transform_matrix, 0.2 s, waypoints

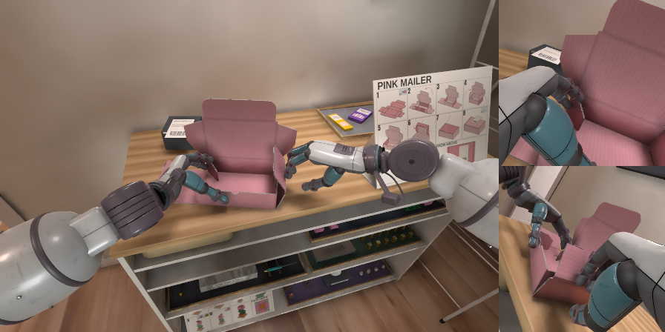R 682 -131 74, 24 42 -88, 44 76 48, 31, tips 21 33 153, 30 86 154, 6 84 154. L 703 98 54, 39 -68 -62, -90 -44 -9, 119, tips 20 15 151, 35 -126 154, 6 -127 155. Base. Head 0 41. Camera 227 0 512, 76 0 -65, 0 -100 0
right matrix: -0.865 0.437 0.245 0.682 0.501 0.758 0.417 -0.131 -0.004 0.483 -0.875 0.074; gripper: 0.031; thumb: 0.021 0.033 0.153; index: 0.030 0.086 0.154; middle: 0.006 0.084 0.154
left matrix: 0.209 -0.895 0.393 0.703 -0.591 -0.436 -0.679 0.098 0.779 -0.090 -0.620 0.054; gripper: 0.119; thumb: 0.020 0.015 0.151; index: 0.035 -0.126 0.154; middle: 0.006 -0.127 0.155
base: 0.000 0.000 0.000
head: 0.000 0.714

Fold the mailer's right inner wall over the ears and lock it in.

right matrix: -0.935 0.272 0.229 0.686 0.353 0.790 0.501 -0.118 -0.044 0.549 -0.835 0.076; gripper: 0.037; thumb: 0.021 0.030 0.153; index: 0.030 0.090 0.155; middle: 0.006 0.086 0.154
left matrix: 0.243 -0.896 0.371 0.705 -0.587 -0.441 -0.679 0.096 0.773 -0.053 -0.633 0.044; gripper: 0.106; thumb: 0.022 0.012 0.153; index: 0.030 -0.120 0.155
